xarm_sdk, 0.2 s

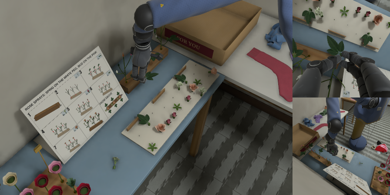R 425 -938 162, 2 -3 -100, 65 76 -1, 0, tips 0 -10 176, 15 10 178, -15 6 177. Base. Camera 730 -60 1183, -22 -58 -78, -94 35 0
arm.set_servo_cartesian([425.3, -937.9, 161.5, -179.4, 2.1, 139.5])
arm.set_gripper_position(0)
arm.move_thumb(0.0, -10.4, 176.0)
arm.move_index(15.2, 10.0, 178.0)
arm.move_middle(-15.2, 6.2, 176.7)
base.move(0.0, 0.0, 0.0)

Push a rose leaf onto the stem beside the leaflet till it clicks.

arm.set_servo_cartesian([430.9, -940.9, 165.6, -179.4, 2.1, 131.0])
arm.set_gripper_position(2)
arm.move_thumb(0.0, -7.9, 175.1)
arm.move_index(15.2, 5.4, 176.2)
arm.move_middle(-15.2, 6.2, 176.6)
